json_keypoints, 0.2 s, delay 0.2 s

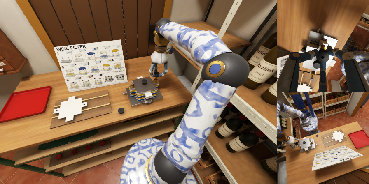R 501 -124 167, -1 0 -100, -99 16 1, 28, tips 0 -22 145, 19 10 145, -20 12 146. Base. Camera 16 129 593, 65 -18 -74, -27 -96 0
{"arm": {"points": [502.3, -124.4, 287.0, 525.1, -127.8, 166.8, 477.7, -120.3, 167.2], "thumb": [0.0, -21.5, 144.7], "index": [18.8, 10.0, 145.4], "middle": [-19.9, 11.6, 145.8]}, "base": [0.0, 0.0, 0.000]}

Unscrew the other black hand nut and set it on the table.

{"arm": {"points": [497.5, -188.7, 309.3, 511.9, -194.9, 189.2, 481.9, -181.7, 189.4], "thumb": [0.0, -10.3, 139.7], "index": [-0.5, 2.7, 135.9], "middle": [0.5, 0.6, 134.8]}}
